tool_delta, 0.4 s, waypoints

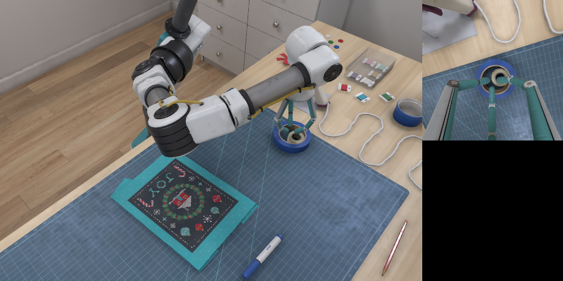R 235 757 724, 5 100 7, 0 7 -100, 18, tips 0 -15 199, 15 9 200, -13 5 199. Base. Camera 806, 0 75 67, 100 0 0

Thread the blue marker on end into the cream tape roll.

R501499478499500500502i500500500m499502500 B500500500
